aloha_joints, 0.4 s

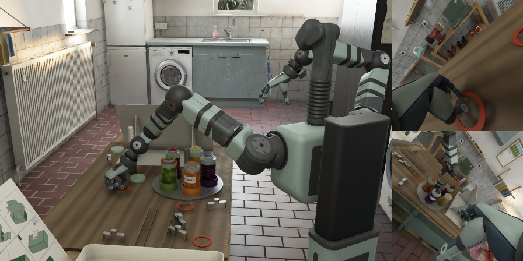R joints 154 40 81 118 57 -36 -39, 353 -58 333, 0 0 -100, 63 78 -1, 81, tips 13 -10 103, 18 89 104, 3 90 105, -11 90 102. L joints 130 31 -4 86 44 -7 32, 489 543 29, 0 0 -100, -16 -99 0, 0, tips 14 -29 91, 16 -44 92, 6 -37 54, -8 -36 48. Torso joints 636. Base. Camera -886 874 720, 85 -41 -31, -44 -90 0
[2.272, 0.542, -0.067, 1.506, 0.763, -0.116, 0.562, 0.00, 0.014, -0.029, 0.091, 0.016, -0.044, 0.092, 0.006, -0.037, 0.054, -0.008, -0.036, 0.048, 2.696, 0.700, 1.415, 2.067, 1.003, -0.632, -0.684, 1.00, 0.013, -0.010, 0.103, 0.018, 0.089, 0.104, 0.003, 0.090, 0.105, -0.011, 0.090, 0.102, 0.636, 0.000, 0.000, 0.000]

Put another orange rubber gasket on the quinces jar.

[2.282, 0.538, -0.069, 1.505, 0.768, -0.126, 0.557, 0.00, 0.015, -0.035, 0.088, 0.017, -0.039, 0.089, 0.006, -0.038, 0.053, -0.008, -0.037, 0.047, 2.696, 0.700, 1.415, 2.067, 1.003, -0.632, -0.684, 1.00, 0.013, -0.010, 0.103, 0.018, 0.089, 0.104, 0.003, 0.090, 0.105, -0.011, 0.090, 0.102, 0.636, 0.000, 0.000, 0.000]
